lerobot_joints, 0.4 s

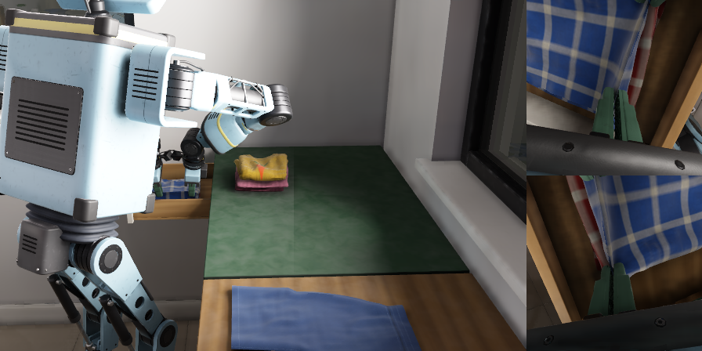R joints 91 21 -120 108 43 -51 -16, 376 -23 768, 22 27 -94, 79 52 33, 2. L joints 84 17 -118 116 37 -86 57, 322 70 767, 34 12 -93, -78 -52 -35, 4. Torso joints 475. Base. Camera -994 -1099 1533, 80 47 -38, 51 -86 0
{"right_j1.pos": 91.4, "right_j2.pos": 21.1, "right_j3.pos": -119.5, "right_j4.pos": 108.3, "right_j5.pos": 42.8, "right_j6.pos": -50.6, "right_j7.pos": -15.8, "right_grip.pos": 2, "left_j1.pos": 84.2, "left_j2.pos": 16.5, "left_j3.pos": -118.1, "left_j4.pos": 115.9, "left_j5.pos": 37.2, "left_j6.pos": -85.7, "left_j7.pos": 57.4, "left_grip.pos": 4, "t1.pos": 475.0, "forward.pos": 0.0, "left.pos": 0.0, "turn_left.pos": 0.0}

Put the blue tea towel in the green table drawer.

{"right_j1.pos": 89.8, "right_j2.pos": 21.4, "right_j3.pos": -120.0, "right_j4.pos": 107.8, "right_j5.pos": 40.9, "right_j6.pos": -50.2, "right_j7.pos": -15.4, "right_grip.pos": 1, "left_j1.pos": 82.8, "left_j2.pos": 15.7, "left_j3.pos": -118.6, "left_j4.pos": 114.4, "left_j5.pos": 35.9, "left_j6.pos": -85.2, "left_j7.pos": 57.8, "left_grip.pos": 1, "t1.pos": 475.1, "forward.pos": 0.0, "left.pos": 0.0, "turn_left.pos": 0.0}
